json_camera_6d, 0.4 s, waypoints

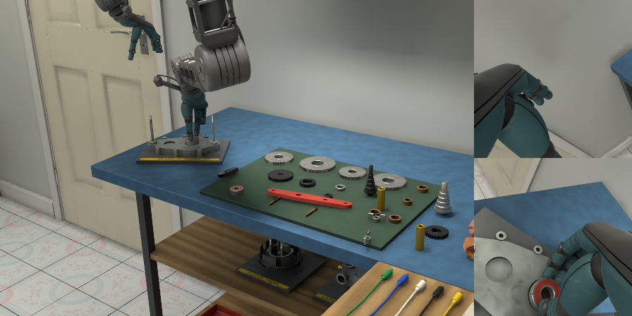R -128 -66 1795, 0 98 21, 14 -21 97, 24, tips 13 25 124, 24 64 125, 6 65 124, -10 43 55. L -299 -343 2085, 5 92 39, -70 31 -65, 96, tips 15 12 123, 21 -106 124, 4 -106 125, -13 -107 122. Base. Camera 1473, -5 -92 -38
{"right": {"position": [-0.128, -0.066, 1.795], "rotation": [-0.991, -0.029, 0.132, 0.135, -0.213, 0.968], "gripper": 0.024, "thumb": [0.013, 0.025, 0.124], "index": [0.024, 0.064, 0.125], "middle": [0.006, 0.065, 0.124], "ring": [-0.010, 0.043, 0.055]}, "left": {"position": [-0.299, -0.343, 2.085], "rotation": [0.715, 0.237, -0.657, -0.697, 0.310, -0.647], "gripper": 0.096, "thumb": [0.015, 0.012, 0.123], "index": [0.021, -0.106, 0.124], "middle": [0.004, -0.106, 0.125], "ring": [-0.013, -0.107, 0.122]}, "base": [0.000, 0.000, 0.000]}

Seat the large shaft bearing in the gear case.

{"right": {"position": [-0.127, -0.060, 1.799], "rotation": [-0.991, -0.030, 0.132, 0.135, -0.209, 0.969], "gripper": 0.010, "thumb": [0.017, 0.046, 0.118], "index": [0.022, 0.055, 0.123], "middle": [0.006, 0.058, 0.122], "ring": [-0.010, 0.042, 0.056]}, "left": {"position": [-0.299, -0.343, 2.085], "rotation": [0.715, 0.237, -0.657, -0.697, 0.310, -0.647], "gripper": 0.096, "thumb": [0.015, 0.012, 0.123], "index": [0.021, -0.106, 0.124], "middle": [0.004, -0.106, 0.125], "ring": [-0.013, -0.107, 0.122]}, "base": [0.000, 0.000, 0.000]}
